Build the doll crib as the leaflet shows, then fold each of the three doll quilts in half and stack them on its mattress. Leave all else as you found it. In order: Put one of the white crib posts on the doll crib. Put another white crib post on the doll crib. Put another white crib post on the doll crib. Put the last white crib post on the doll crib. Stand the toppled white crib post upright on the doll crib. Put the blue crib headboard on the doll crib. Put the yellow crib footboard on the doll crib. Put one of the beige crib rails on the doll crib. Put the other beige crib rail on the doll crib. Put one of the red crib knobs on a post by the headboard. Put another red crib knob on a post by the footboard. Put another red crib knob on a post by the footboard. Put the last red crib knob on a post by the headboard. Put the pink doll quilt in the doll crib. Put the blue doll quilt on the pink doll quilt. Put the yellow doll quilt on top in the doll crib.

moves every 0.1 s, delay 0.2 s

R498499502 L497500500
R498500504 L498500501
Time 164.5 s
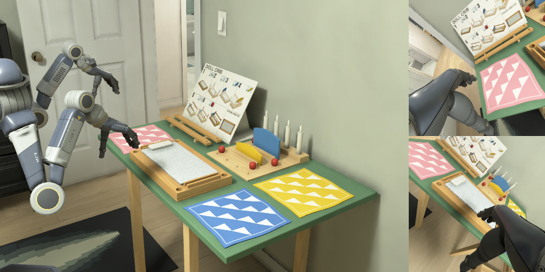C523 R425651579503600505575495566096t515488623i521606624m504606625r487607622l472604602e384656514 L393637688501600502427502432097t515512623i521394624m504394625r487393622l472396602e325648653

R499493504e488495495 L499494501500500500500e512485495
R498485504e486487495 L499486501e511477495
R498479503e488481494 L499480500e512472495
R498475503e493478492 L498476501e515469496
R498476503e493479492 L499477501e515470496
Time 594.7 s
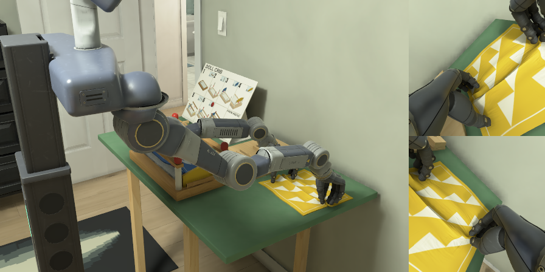C523 R600690561500600500576500565000t514536624i523549625m503550626r487547622l472549609e518630499 L573690599501600500407501464071t515498626i521416626m504408625r488410621l472411609e471636577

Lt500497500m500501500r500503500l500502500
hold
L499499500500500500500t500498500
L499497500
L500496501501500499500
L501494501i500499499
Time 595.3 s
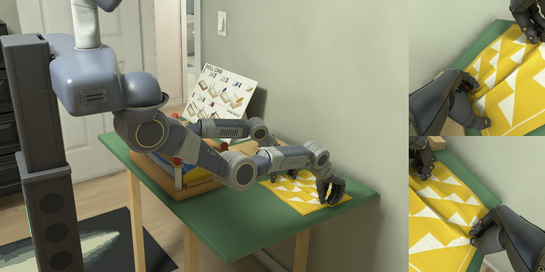C523 R600690561499600500576500565000t514536624i523549625m503550626r487547622l472549609e518630499 L573690599501600500407501464072t515498625i521414626m504410625r488416621l473414609e471636577

L501494501t500506499i500490499m500494500r500489500l499489497
L500496500t500506500
L499498500i500493500m500495500r500490500l500492497
hold
hold
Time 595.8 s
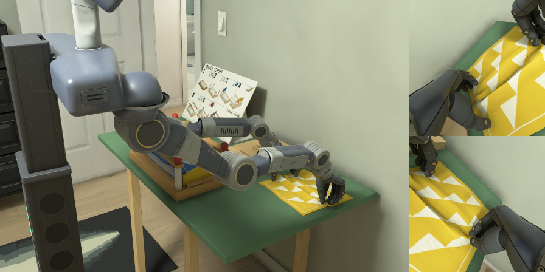C523 R601690561499600500576501565000t514536624i523549625m503550626r487547622l472549609e518630499 L574689600502600501407502464081t515501624i521406625m504406625r488407621l472405607e471636577

L503499501t500496500i500504500m500503500r500503500l500501500
L506499502t500497500
L507498503t500499500i500501500m500501500
L506499503499500500500t500495500i500503500m500502500l499497499
L505500502t500499500i500501500m500501500
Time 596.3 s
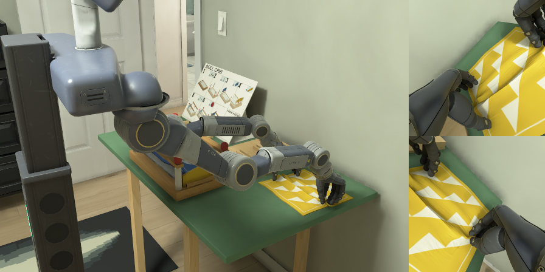C523 R601690561499600500576501565000t514536624i523549625m503550626r487547622l472549609e518630499 L575688600502600501407502464079t515500625i521407625m504406625r488406621l473409608e473633577

L502502502t500496500i500503500m500502500
L501502501t500501499i500499500m501500500
L501502501m500499500
Lt500502500m500499500
hold
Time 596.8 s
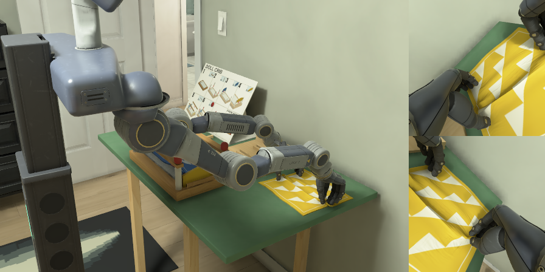C523 R601690561499600500576501565000t514536624i523549625m503550626r487547622l472549609e518630499 L578689602501600500407501464074t515497625i521409625m504408625r488406621l472406607e476628578

hold
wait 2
L499501499
L499502499
L498502500
L498501500
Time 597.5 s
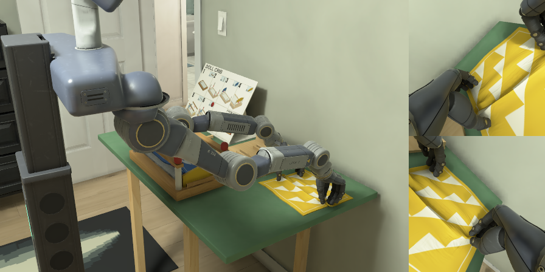C523 R600690561499600500576501565000t514536624i523549625m503550626r487547622l472549609e518630499 L579690602501600500407501464077t515499625i521408625m504407625r488406621l472406607e477627578

hold
L498501500
L498502500
hold
hold
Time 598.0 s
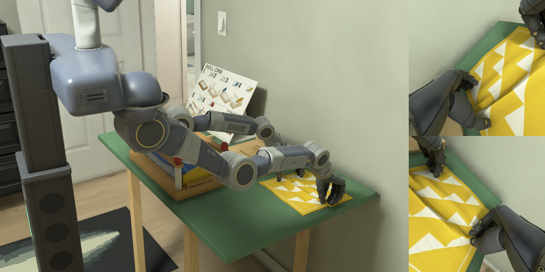C523 R600690561499600500576500565000t514536624i523549625m503550626r487547622l472549609e518630499 L579691602501600500407501465078t515499625i521408625m504407625r488406621l472406607e477626579

Lt500492500i500509500m500509500r500509500l500508502
Lt500489500i500512500m500512500r500513500l500511502
L497502499500500501500t500488500i500512500m500512500r500512500l500511501
Lt500488500i500505500m500505500r500505500l499499499
Lt500496500i500503500m500505500r499503500
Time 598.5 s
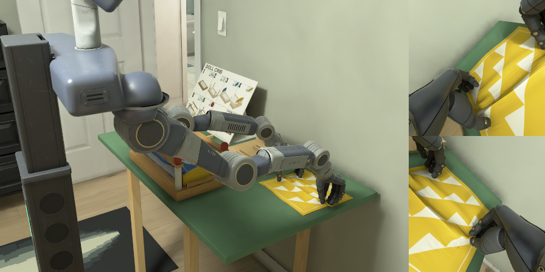C523 R600690561499600500576500565000t514536624i523549625m503550626r487547622l472549609e518630499 L579691602502600500407501464068t515497624i521415625m504413625r488414621l473415610e478626579

Lt500496500m500505500l500500499
L497503500t501496500
Lt501495500l500503500
hold
Lt500498500m500501500r500503500l500503500
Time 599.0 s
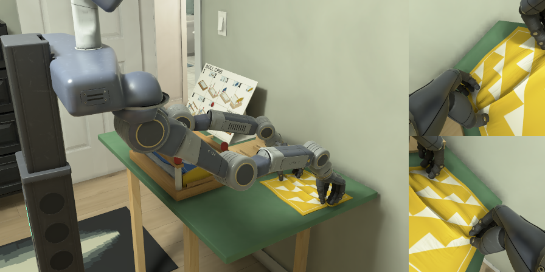C523 R600690561499600500576500565000t514536624i523549625m503550626r487547622l472549609e518630499 L579690602501600500406501465056t514491624i521422625m504418625r487421621l473418609e478625579

L497502499t501490499i500505499m500503499r500505500l500505500
Lt501481498i500510499m500505499
Lt502475496i500512498m500508499l500503500
L497502500i500509499m500508500r500504500l500504500
Lt501491499i500505500m500507500r500507500l500507500
Lt500502501m500506500r500507500l500507500
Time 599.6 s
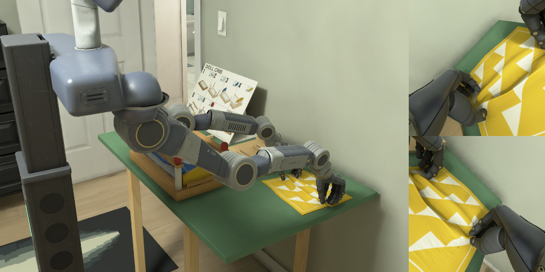C523 R600690561499600500576500565000t514536624i523549625m503550626r487547622l472549609e518630499 L579691602501600500406501465035t515476623i521431624m504422624r487426621l472424609e478625579

Lt499505502m500506500r500506500l500506500
Lt499505501r500505500l500504500
L496503499t499504501l500503500
Lt500504501i500500501l500502500
L496503499t500503501i500499501
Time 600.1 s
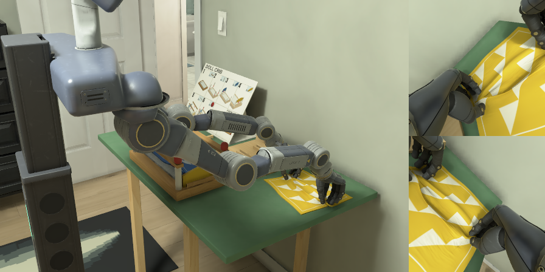C523 R601690561499600500576501565000t514536624i523549625m503550626r487547622l472549609e518630499 L579691602501600500406501465024t516470623i521436624m504428625r487435621l472433609e478625579

Lt500503501r500501500l500501500
L496503499500500500500l500501500
L495503499500500499500m500503500
L495502499501500498500m500503500r500501500l500501500
Li500501500l500501500
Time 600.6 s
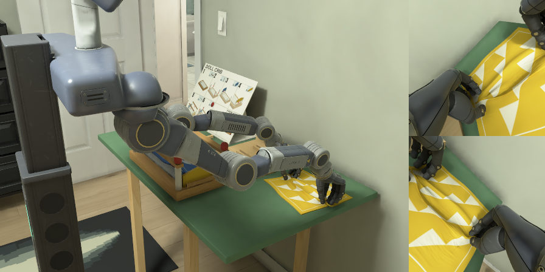C523 R600690561499600500576501565000t514536624i523549625m503550626r487547622l472549609e518630499 L579691602502600501406502465026t515473624i521436625m504430625r487437621l472435609e478625579

L497503499501500499500r500501500
L497503499500500499500t499503501m500501500r500501500l501501500
hold
L497503500500500500500l500501500
Li500501500r500501500l500501500
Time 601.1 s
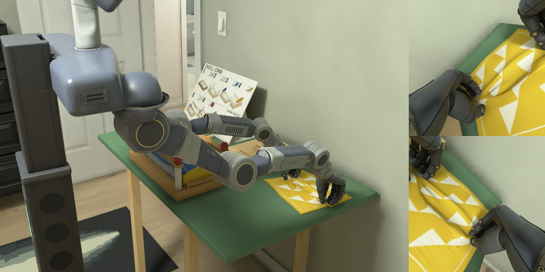C523 R600690561499600500576500565000t514536624i523549625m503550626r487547622l472549609e518630499 L579690602505600501407505465023t515472624i521436625m504432625r487439621l472437609e475629578

Lt500502500m500501500
Ll500501500
hold
L496503499t500506502i500496501m500496501r500496502l499496501
Lt500520503i500480503m500481502r500479503l499485501
L495503499t500534502i500466501m500468501r500465501l499470498
L494504499t500535500i500466498m500473500r501469500l500467493
L492506498t501536495m500481498r501481499l501480495
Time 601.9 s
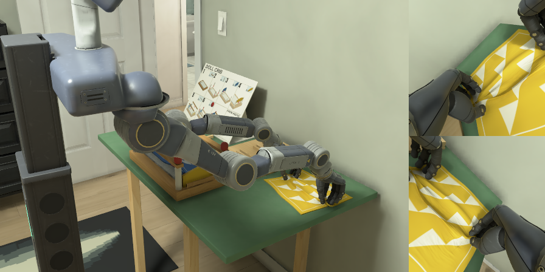C523 R601690561499600500576501565000t514536624i523549625m503550626r487547622l472549609e518630499 L579690602506600502407506465039t515476625i521423628m504421627r487426624l471428611e475630578

Lt501530492r500488498l502491496
L494506498t501524492r500493498l501496498
L495504498t501516494l500497498
L495502499
L496501499t500503498l499496498
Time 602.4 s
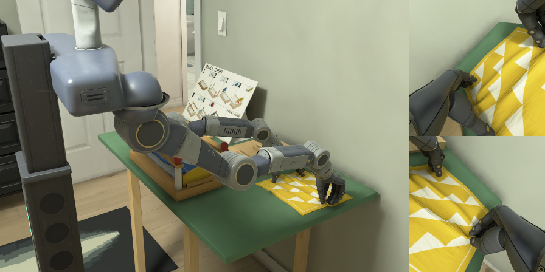C523 R601690561499600500576501565000t514536624i523549625m503550626r487547622l472549609e518630499 L578691601505600502407505465097t516518621i521396625m504396625r488396622l473401605e474632578

L496501499t500498500
L496501499t499495502
L496502499t499488505i500502500m500502500r500506500l500503501
L496502499t499483506i500504501m500504500
Lt499480507i500506502m500505501
